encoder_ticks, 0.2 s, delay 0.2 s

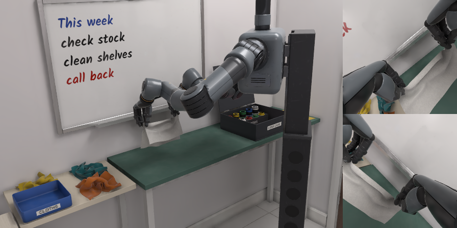R joints 25 18 -59 115 -7 -109 85, 462 -8 221, 1 1 -100, 92 -38 1, 0, tips 12 49 119, 23 42 122, 6 56 129, -13 48 121. L joints 30 62 -47 119 48 -52 25, 549 150 222, 1 -1 -100, -81 59 -1, 0, tips 16 -38 123, 24 -50 125, 6 -51 124, -13 -48 121. Torso joints 760. Base. Camera -103 1509 740, 34 -89 -30, -94 -34 -5
2332,2252,1373,3360,1964,812,3012,0,12,49,119,23,42,122,6,56,129,-13,48,121,2388,2755,1510,3401,2597,1454,2328,0,16,-38,123,24,-50,125,6,-51,124,-13,-48,121,760,0,0,2048

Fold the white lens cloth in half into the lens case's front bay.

2293,2370,1417,3492,2018,860,2913,0,22,74,106,22,28,114,6,37,118,-12,48,121,2370,2732,1500,3499,2460,1342,2525,1,22,-73,105,22,-27,114,6,-39,118,-13,-48,121,760,0,0,2048
